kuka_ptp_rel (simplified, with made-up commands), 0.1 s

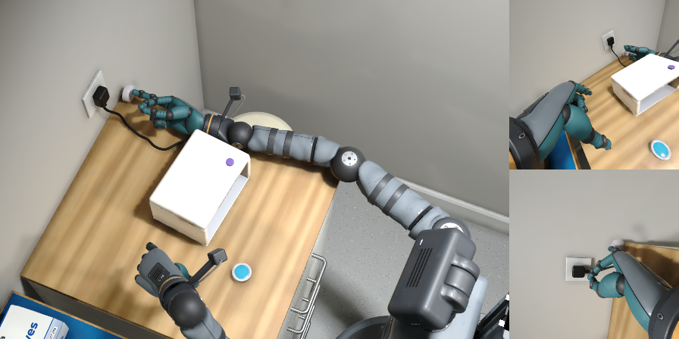R joints 92 24 -98 33 99 8 120, 783 -208 929, 68 61 40, 73 -57 -37, 39, tips 16 51 119, 22 57 125, 4 153 102, -9 30 78, -19 32 73. L joints 106 24 -44 54 75 -94 19, 563 114 985, 1 -35 -94, -95 28 -11, 71, tips 15 12 123, 15 -105 124, 6 -44 74, -10 -40 66, -21 -39 60. Torso joints 439. Camera 228 535 2461, 16 -41 -90, -93 -38 1

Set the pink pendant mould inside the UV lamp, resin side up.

R: PTP_REL {A1 0.15, A2 -2.45, A3 -4.09, A4 -4.40, A5 -6.83, A6 1.18, A7 11.02}
R: GRIP(23.8)
L: PTP_REL {A1 0.11, A2 -0.07, A3 -0.01, A4 -0.17, A5 -0.01, A6 -0.03, A7 -0.06}
L: GRIP(71.9)
